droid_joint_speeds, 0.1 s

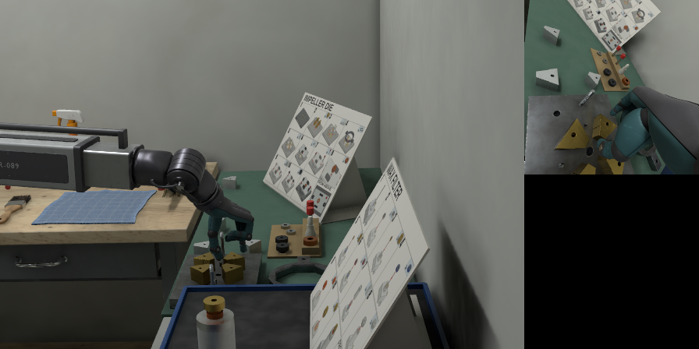R joints 45 87 79 29 -65 -59, 549 -371 966, -3 -2 -100, 99 11 -3, 26, tips 15 16 122, 15 81 123, 6 35 84, -8 30 73, -18 31 65. Torso joints 700. Base. Camera -192 -1687 1573, 51 81 -28, 84 -54 -4

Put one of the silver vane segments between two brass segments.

[-0.36, 0.18, -0.109, -0.44, 0.30, 0.88, 0.72, 0.000, 0.000, 0.000, 0.000, 0.000, 0.000, 0.000, 0.000, 0.000, 0.000, 0.000, 0.000, 0.000, 0.000, 0.000, 0.000, 0.000, 0.000, 0.00]
